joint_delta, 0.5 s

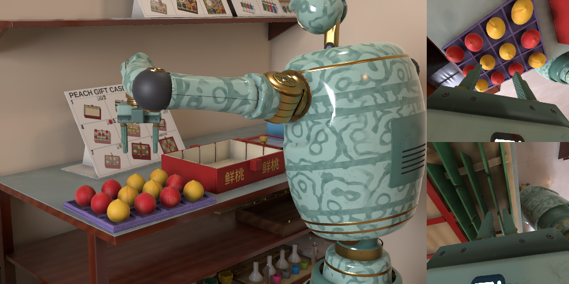R joints 111 81 -108 134 -126 98 -66, 373 -332 67, 0 0 -100, -100 0 0, 21. L joints 132 77 -113 115 134 -111 29, 444 388 159, 1 0 -100, -70 -71 0, 68. Torso joints 221. Base. Camera -762 1310 523, 69 -69 -22, -70 -71 0

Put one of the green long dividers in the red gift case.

R453489483486476442531500 B500500500
